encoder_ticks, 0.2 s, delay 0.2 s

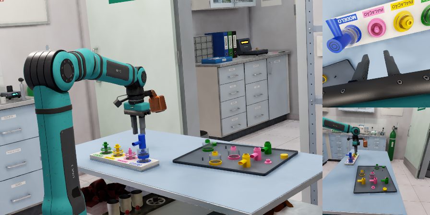R joints -19 -4 108 0 76 23, 579 175 123, 0 1 -100, 8 100 1, 34. Camera -708 -1081 530, 74 65 -17, 64 -76 -8
1837,1998,3280,2051,2908,2312,34

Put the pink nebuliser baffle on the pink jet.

1983,2022,3264,2046,2905,2168,34
